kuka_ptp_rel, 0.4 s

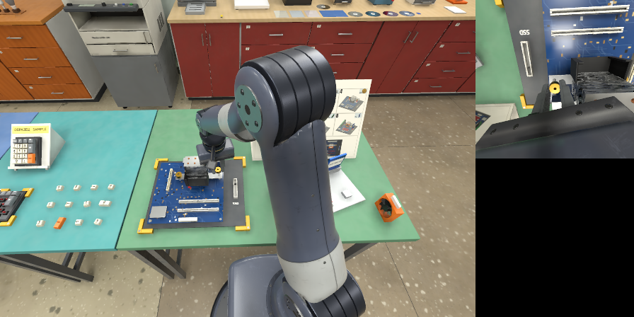R joints -30 38 90 0 52 -166, 447 222 77, 0 0 -100, -28 96 0, 21. Torso joints 510. Base. Head 0 52. Camera 16 154 688, 62 0 -79, 0 -100 0

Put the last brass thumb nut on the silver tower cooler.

PTP_REL {A1 0.12, A2 -0.05, A3 0.15, A4 0.00, A5 -0.11, A6 -0.12}
GRIP(0.0)
